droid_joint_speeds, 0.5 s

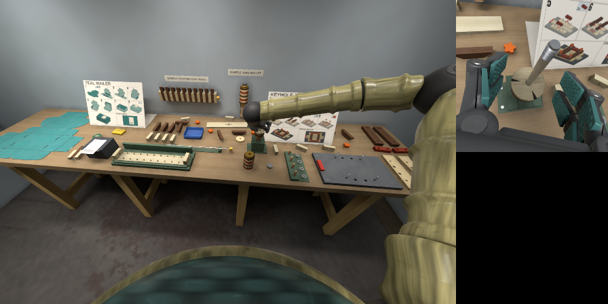R joints 114 36 59 112 -124 -77 -72, 829 -170 175, 63 -31 -71, -43 -90 0, 74. Torso joints 644. Base. Camera 133 -1 656, 72 0 -70, 0 -100 0

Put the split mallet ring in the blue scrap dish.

[-0.06, 0.00, -0.01, -0.09, -0.04, 0.06, -0.04, 0.34, 0.002, 0.000, 0.000, 0.000]
